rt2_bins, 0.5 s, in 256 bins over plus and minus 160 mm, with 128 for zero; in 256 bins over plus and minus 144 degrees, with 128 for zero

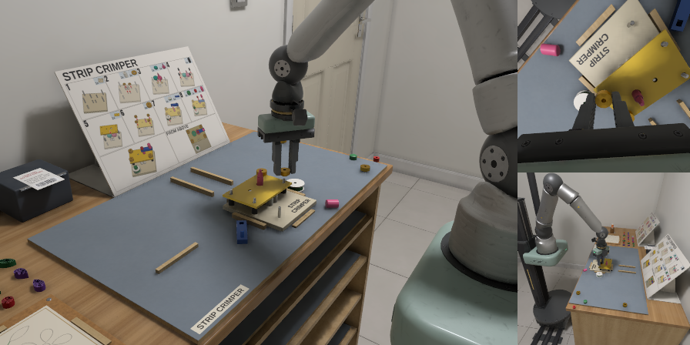R 478 -88 81, 0 0 -100, 60 80 -1, 24. Base. Camera 23 670 486, 51 -74 -43, -82 -57 1

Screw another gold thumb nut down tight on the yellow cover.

0 129 128 122 128 128 129 252 128 128 128
